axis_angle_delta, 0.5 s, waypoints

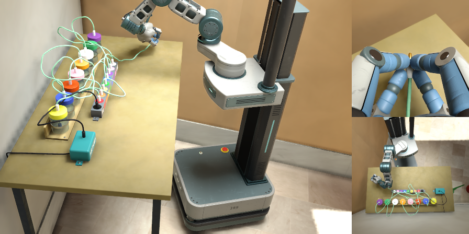R 314 -477 71, -60 -53 -60, -15 81 -57, 12, tips 0 -14 156, 13 0 155, 0 17 157, -20 0 158. Base. Camera 734 1453 1049, -23 -76 -61, -97 24 6

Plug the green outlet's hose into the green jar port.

position: -0.8 -0.3 -4.3; gripper: 0.0; thumb: 0.0 0.0 0.0; index: 0.0 0.0 -0.1; middle: 0.0 -0.4 -0.2; ring: 0.6 0.0 -0.2
base: 0.0 0.0 0.0
